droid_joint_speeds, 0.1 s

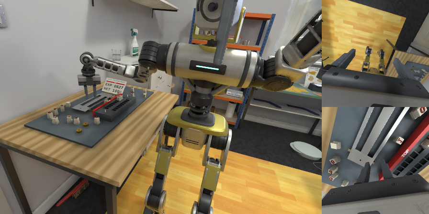R joints -56 24 87 102 -119 107 78, -33 -603 95, 0 1 -100, -70 71 1, 30. L joints 141 11 -121 63 141 -100 42, 458 83 464, 0 0 -100, 0 -100 0, 110. Torso joints 407. Base. Camera 698 18 491, -87 -24 -43, -31 95 9

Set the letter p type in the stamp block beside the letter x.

[0.01, 0.83, -0.35, -0.65, 0.10, -0.30, -1.02, 0.72, 0.00, 0.01, 0.00, 0.01, 0.00, 0.00, 0.00, 0.00, 0.000, 0.000, 0.000, 0.00]
